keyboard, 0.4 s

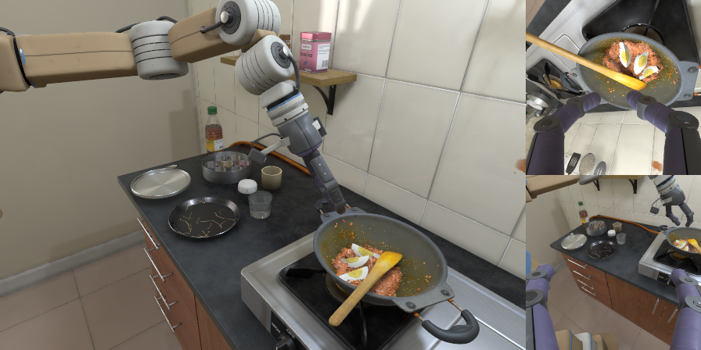R -253 128 164, 29 34 89, 93 13 -35, 126, tips 0 -74 146, 0 74 147. L 118 269 423, 49 84 -25, -4 31 95, 28, tips 0 23 146, 0 -22 147. Camera 557, 0 47 88, 100 -1 0

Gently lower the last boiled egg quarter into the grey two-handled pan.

R> d1 L> a3 r4 w2 i1 q1 l1
